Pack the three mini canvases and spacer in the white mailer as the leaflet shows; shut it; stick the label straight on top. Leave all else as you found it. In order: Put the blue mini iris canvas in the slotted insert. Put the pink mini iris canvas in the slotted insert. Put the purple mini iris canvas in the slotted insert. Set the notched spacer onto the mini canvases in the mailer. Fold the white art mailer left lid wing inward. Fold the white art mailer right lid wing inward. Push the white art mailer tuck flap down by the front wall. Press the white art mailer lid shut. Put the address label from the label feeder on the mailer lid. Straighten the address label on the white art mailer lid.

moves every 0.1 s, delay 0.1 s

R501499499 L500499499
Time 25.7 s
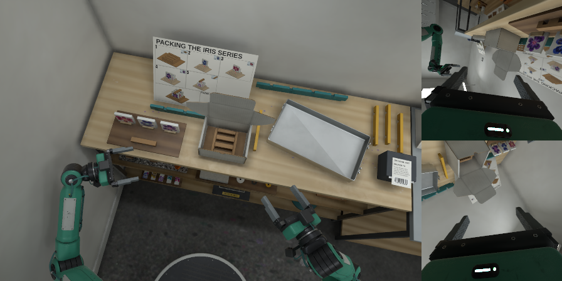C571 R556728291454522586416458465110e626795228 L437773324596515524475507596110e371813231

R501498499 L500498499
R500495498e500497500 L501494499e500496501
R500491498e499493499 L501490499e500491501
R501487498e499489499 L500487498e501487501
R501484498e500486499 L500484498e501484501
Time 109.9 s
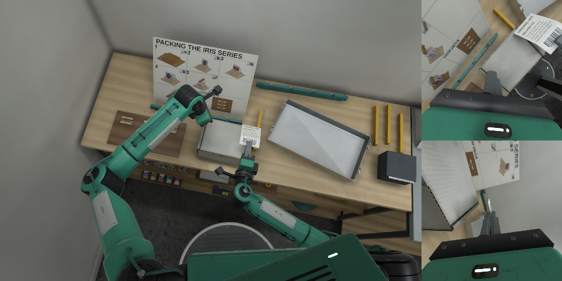C571 R540774345522524595505403524000e610767244 L506770369532594511533500406000e425726294

R454500507
R462500505e466497515
R473499503e477497513
R486499502
hold
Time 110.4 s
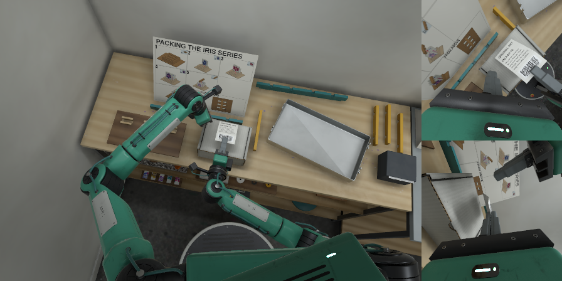C571 R519774348522524595505403524000e590767251 L505770369532594511533500406000e425726294

hold
R501499499
hold
hold
L501499499
R503500499 L502499499
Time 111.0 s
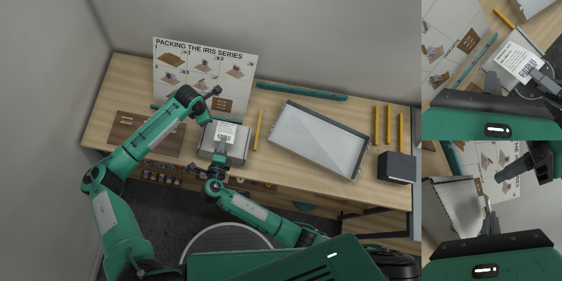C571 R519774348521524595505403524000e588767251 L505770369532594511533500406000e425726294

hold
L502499499
hold
hold
R501503499 L505501499
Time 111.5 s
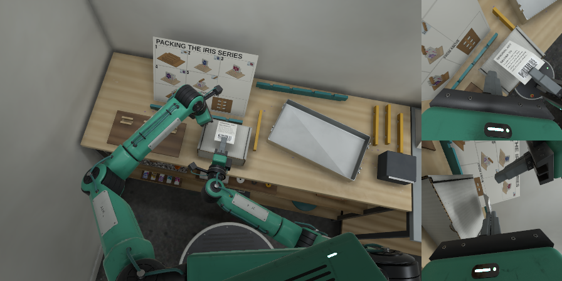C571 R519775348521524595505403524000e589767251 L506770369532594511533500406000e425726294

R502507499 L511503498500501500500
R503511499500501500500 L519506498
R503515498 L526509499500501500500
R502517497498501501500 L528512499500502500500
R501516495497500501500 L528513498
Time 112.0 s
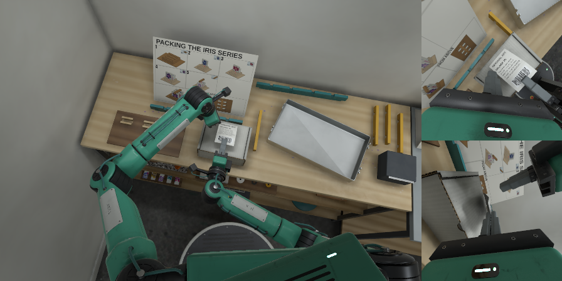C571 R520781348522525594505403524000e589767250 L515774369533594510531499405000e431728296

R500514495497500501500 L523515497
R500513495497500501500 L518518496
R499510496497500501500 L513518496
R500506497 L509517497
R500502498 L506514497
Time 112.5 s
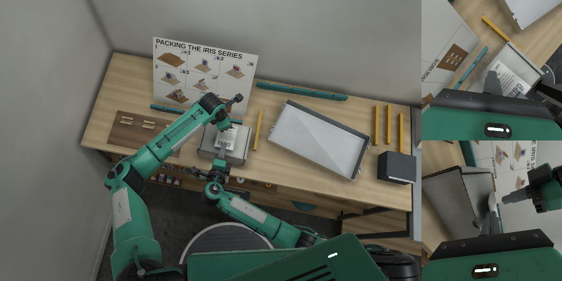C571 R520788346522531593507405530000e588767248 L525783368533594510530499405000e440732297

L504511497
L502508498
L501507499
L501504499
L501502499
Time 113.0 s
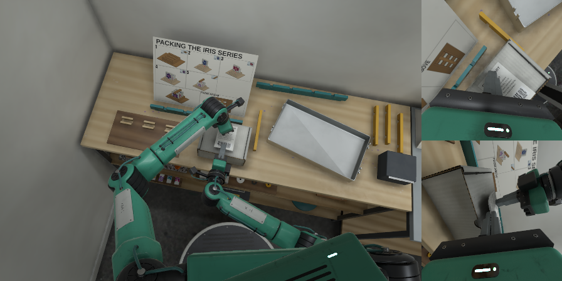C571 R520789346522531593507405530000e588767248 L526789368533594510530499405000e442734296

hold
L500502499
hold
hold
R501499499500500500510
R501499499500500500509
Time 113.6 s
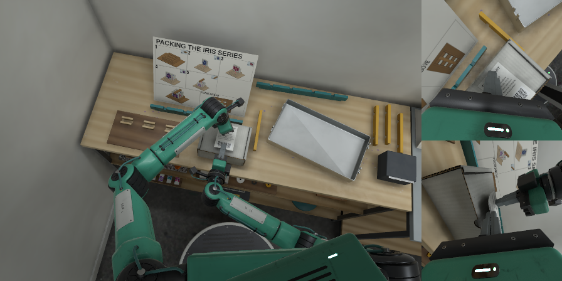C571 R520789346522531593507405530000e588767248 L526789367533594510530500405000e442734296

hold
hold
hold
hold
R500499496
R499498492
